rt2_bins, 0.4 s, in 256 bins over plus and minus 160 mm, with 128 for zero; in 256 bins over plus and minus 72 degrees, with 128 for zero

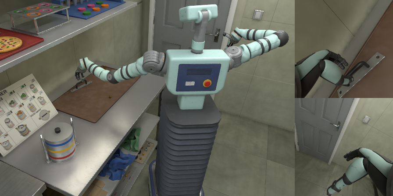R 458 -383 1169, 22 27 -94, 77 -63 0, 81, tips 13 -10 103, 18 89 104, 3 90 105. L 436 723 931, 1 0 -100, -70 -72 -1, 28, tips 13 -19 105, 20 -60 105, 5 -60 105. Base. Camera -1177 403 1884, 81 -10 -57, -9 -99 4

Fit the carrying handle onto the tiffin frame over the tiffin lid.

0 128 128 128 128 128 128 0 128 128 128 128 128 128 128 128 128 128 128 116 128 128 128 167 128 128 128 128 128 128 128 128 128 128 128 128
